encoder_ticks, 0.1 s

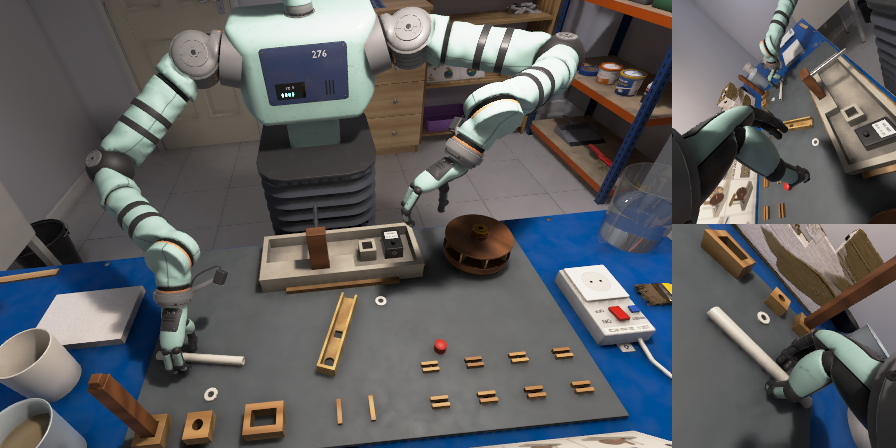R joints 42 51 -52 91 46 -71 85, 556 -271 21, 1 -1 -100, 98 -18 1, 26, tips 13 20 104, 18 59 105, 4 58 105. L joints 52 78 -45 119 116 -65 -5, 425 201 211, 0 0 -100, -33 94 0, 56, tips 13 -5 105, 18 -74 105, 4 -73 105. Torso joints 254. Base. Camera 936 32 650, -75 0 -66, 7 100 -7
2532,2630,1460,3087,2569,1239,3010,26,13,20,104,18,59,105,4,58,105,2643,2931,1531,3405,3368,1313,1988,56,13,-5,105,18,-74,105,4,-73,105,254,0,0,2048

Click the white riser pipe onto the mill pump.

2532,2629,1461,3087,2570,1233,3016,18,13,24,105,18,54,105,4,53,105,2643,2931,1530,3405,3368,1313,1988,56,12,-4,105,18,-74,105,4,-73,105,254,0,0,2048
